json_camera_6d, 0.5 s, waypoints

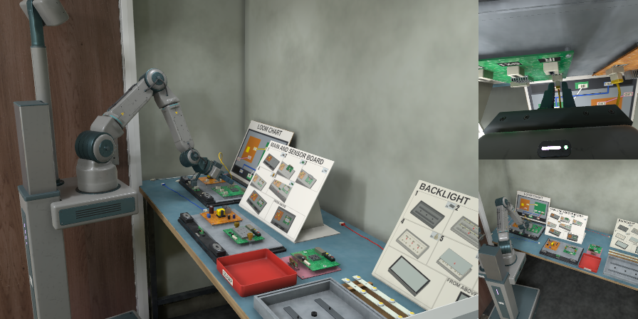R -43 96 2004, 75 46 48, -43 -22 88, 14. Base. Camera 1431, 0 -97 -23
{"arm": {"position": [-0.043, 0.096, 2.004], "rotation": [-0.508, 0.861, -0.032, -0.430, -0.221, 0.875], "gripper": 0.014}, "base": [0.000, 0.000, 0.000]}

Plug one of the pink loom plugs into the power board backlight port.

{"arm": {"position": [-0.069, 0.082, 1.989], "rotation": [-0.518, 0.854, -0.040, -0.430, -0.220, 0.876], "gripper": 0.014}, "base": [0.000, 0.000, 0.000]}
